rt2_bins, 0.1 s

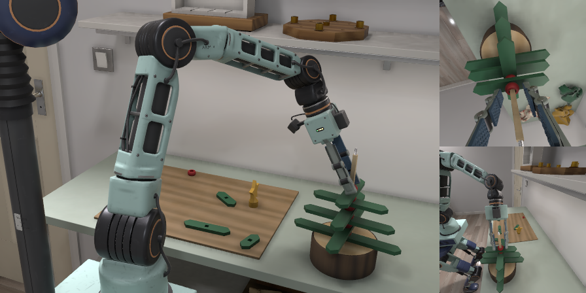R 450 -337 226, 1 -48 -88, 100 1 0, 44. Base. Camera -661 -467 746, 85 36 -38, 39 -92 2

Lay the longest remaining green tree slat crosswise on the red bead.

0 127 134 131 128 128 128 174 128 128 128
